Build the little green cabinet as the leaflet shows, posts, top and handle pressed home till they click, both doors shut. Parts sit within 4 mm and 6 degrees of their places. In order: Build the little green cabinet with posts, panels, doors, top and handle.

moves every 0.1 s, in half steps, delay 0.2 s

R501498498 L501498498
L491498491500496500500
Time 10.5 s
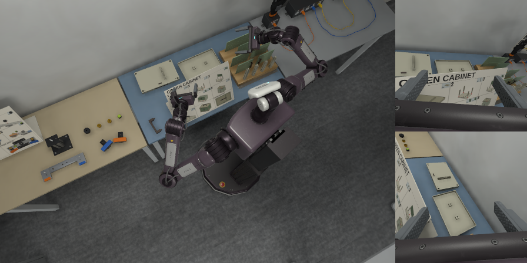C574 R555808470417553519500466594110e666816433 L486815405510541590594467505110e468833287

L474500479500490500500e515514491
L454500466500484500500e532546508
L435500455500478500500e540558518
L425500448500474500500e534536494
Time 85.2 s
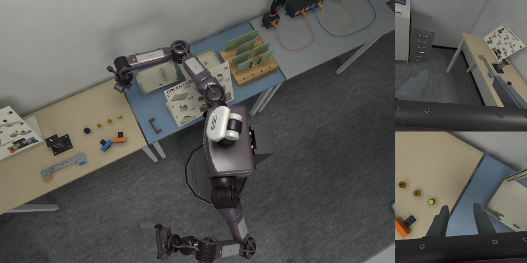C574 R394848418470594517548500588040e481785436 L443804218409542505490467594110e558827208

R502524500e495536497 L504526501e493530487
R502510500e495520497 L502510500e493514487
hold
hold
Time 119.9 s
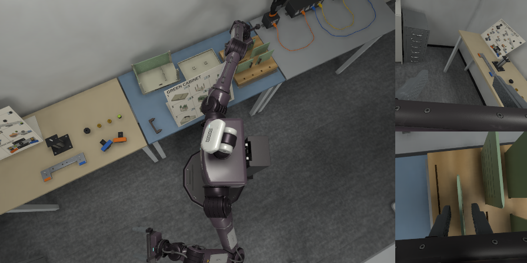C574 R587874511532593516545500410034e548772433 L432810214410542511497467594110e545833196

hold
hold
R499500498
hold
R499498498
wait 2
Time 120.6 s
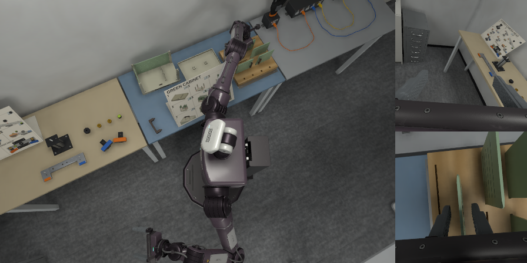C574 R587874511533593516545500410034e548772433 L432810214410542511497467594110e545833196

R501498498500500500466
hold
R499498498
hold
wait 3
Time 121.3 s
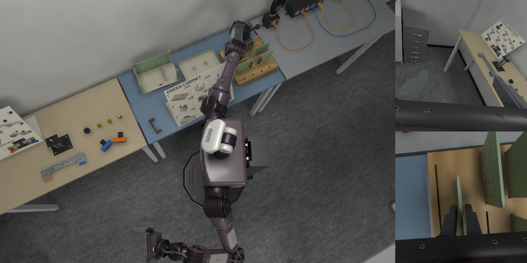C574 R587874511533593516545500410004e548772433 L432810214410542511497467594110e545833196

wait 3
R501474498
R497450497
R483432490
R462428484
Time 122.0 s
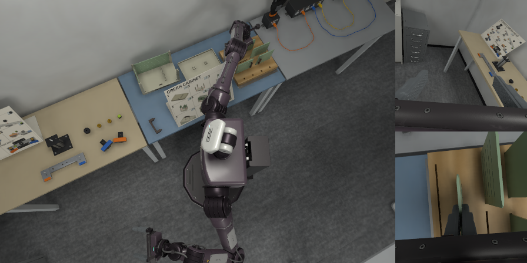C574 R587869511533593516545500411003e548768432 L432809215410542511497467594110e545833196

R435438477
R410458470
R399472467499500502500
R399478467497500505500
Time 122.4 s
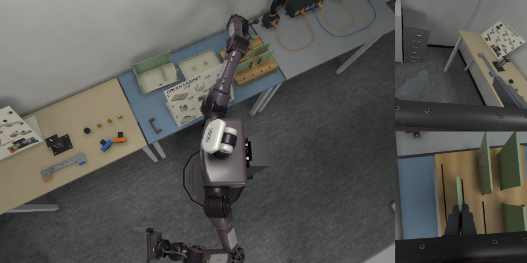C574 R574856507533593517545501411003e546755427 L432810214410541511497467594110e545833196

R400480465496500507500
R400480465495500510500
R398478465495500510500
R398478465495498510500
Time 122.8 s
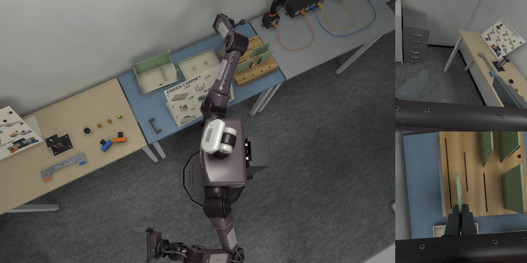C574 R551852500528595515545501411003e544748424 L432810215410542511497467594110e545833196

R403480468498488507500
R408482471500476506500
R417482472500470506500
R424480476502466506500
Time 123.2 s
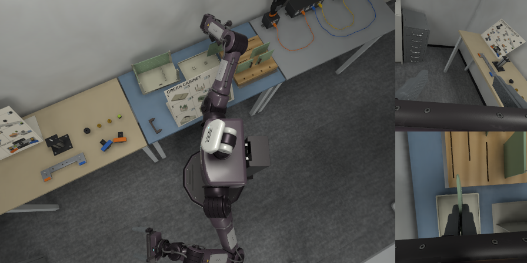C574 R529848493522596515553501415003e542744422 L432810214410542511497467594110e545833196

R425482478502464506500
R425484478504462505500
R425484478504462505500
R427482478505464503500
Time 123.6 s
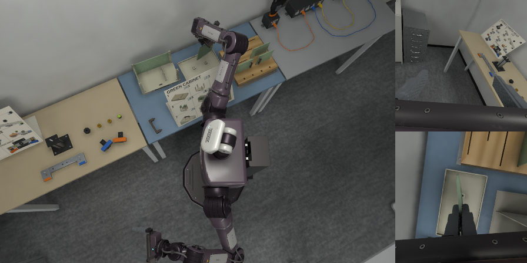C574 R512844488513597522574505433003e542740419 L432810214410542511497467594110e545833196

R427482478505464503500
R427484478504464501500
R427484478504464501500
R426486476504464501500e493506506
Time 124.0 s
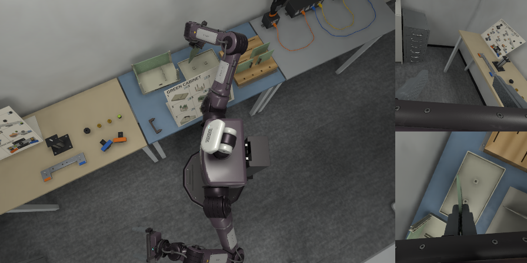C574 R497841484506596527588508453003e540738418 L432810214410542511497467594110e545833196

R427488478506462498500e496514514
R429490477506462498500e486510515
R429492477506464498500e476504509
R429494477505464496500
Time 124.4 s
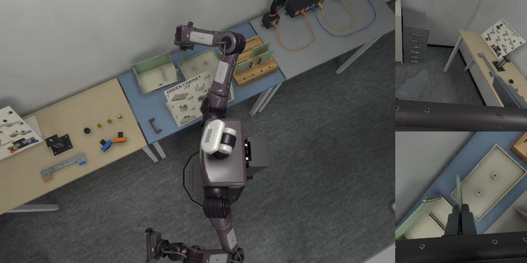C574 R479838478498595532598508484003e537739420 L432810214410542511497467594110e545833196

R426494476505464496500
R426494476505464496500
R431496476505464496500
R433498476503466497500
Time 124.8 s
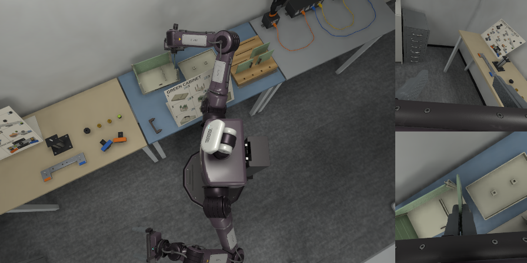C574 R462837473492594534599504511003e530740421 L432810214410542511497467594110e544833195

R440498480503470497500
R449498484503474497500
R465498487501480498500
R479498492502488499500
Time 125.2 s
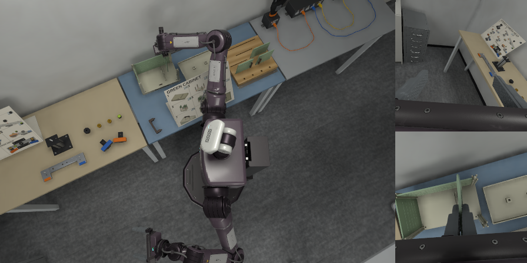C574 R450837469487593534595501532003e522741423 L432810214410542511497467594110e544833196

R492496494500494500500
hold
R502496499
hold
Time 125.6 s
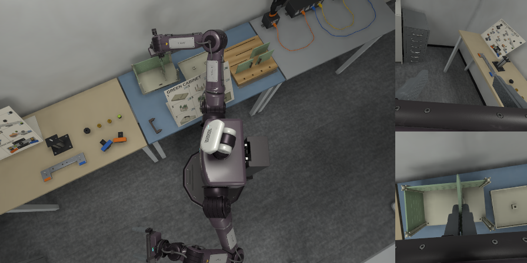C574 R445837468486593533592500540003e520741423 L432810214410542511497467594110e545833196

R502500499
R502512501
R502524501
R502534501
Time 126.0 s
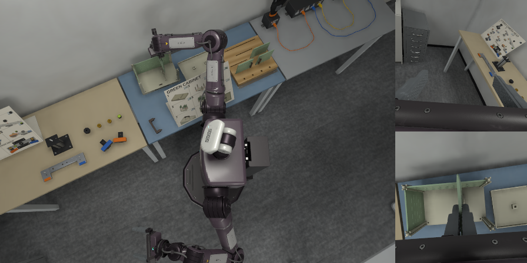C574 R445838468486593533592500540003e520742423 L432810214410542511497467594110e544833196

R502542499
R501556502
R501572504
R501580504
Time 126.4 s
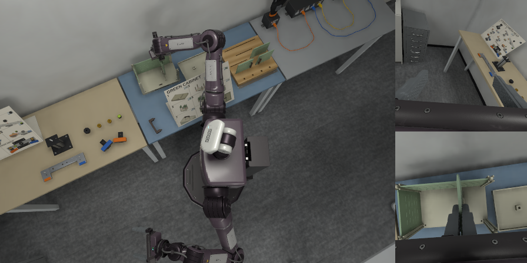C574 R445851469486593533592500540003e518746427 L432810214410542511497467594110e544833196

R501576504e475540522
R501560502
R502542499
R501528498
